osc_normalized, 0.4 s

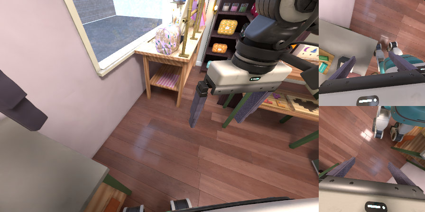R 322 -190 174, 0 0 -100, 0 100 0, 128. L 261 220 311, 0 0 -100, 0 -100 0, 128. Base. Camera 151 -9 435, 68 -8 -73, -11 -99 0

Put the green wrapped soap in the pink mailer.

[0.000, 0.000, 0.000, 0.000, 0.000, 0.000, -1.00, 0.000, 0.000, 0.000, 0.000, 0.000, 0.000, -1.00, -0.010, 0.000, 0.064]
